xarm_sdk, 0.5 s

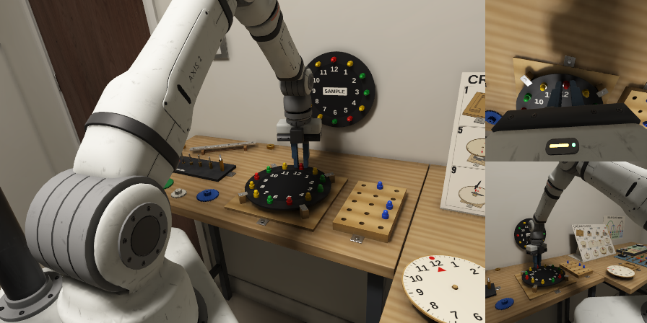R 552 363 49, 0 0 -100, 72 -70 -1, 16. Base. Camera 84 -344 475, 35 83 -43, 89 -44 -13
arm.set_servo_cartesian([552.1, 362.8, 49.4, -179.7, 0.0, 45.8])
arm.set_gripper_position(120)
base.move(0.0, 0.0, 0.0)

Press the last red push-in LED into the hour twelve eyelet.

arm.set_servo_cartesian([507.4, 337.2, 121.6, -179.7, -0.2, 45.8])
arm.set_gripper_position(313)
